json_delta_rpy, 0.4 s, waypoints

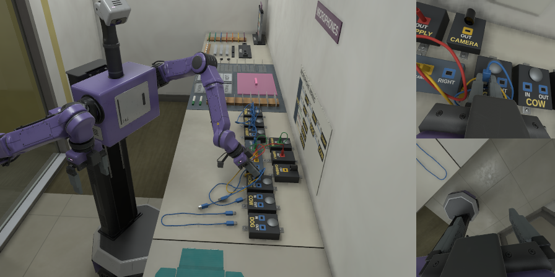R 346 -429 290, 0 0 -100, 0 -100 0, 94. L 657 133 70, 60 28 -75, 47 -88 5, 15. Base. Camera 1071 -911 951, -44 71 -54, 85 53 0

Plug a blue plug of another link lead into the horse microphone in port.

{"right": {"position": {"x": -0.1, "y": 0.3, "z": 0.2}}, "left": {"position": {"x": -0.5, "y": 0.2, "z": -6.1}, "rotation": {"roll": -0.6, "pitch": -0.3, "yaw": -0.3}, "grip": 0.00}}
